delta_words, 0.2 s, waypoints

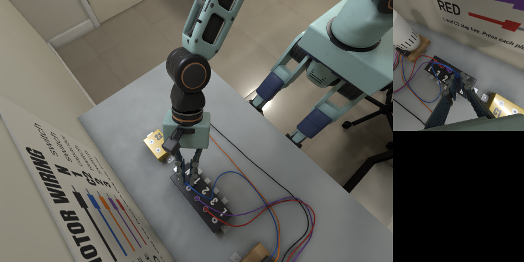R -34 522 89, -5 85 -53, -100 -1 7, 11. Camera 620, -2 92 39, 100 2 0

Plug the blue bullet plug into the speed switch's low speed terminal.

R right 3 down 4 near 5 tipnear 2 close 11
